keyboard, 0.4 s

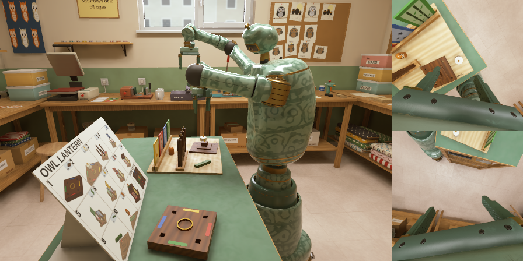R -43 86 1542, -1 100 -2, -88 -2 -48, 110. L 30 295 1262, -2 100 0, 75 1 67, 80. Base. Camera 481, 0 31 95, 100 0 0

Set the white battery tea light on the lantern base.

L> a1 f65 s1 x24
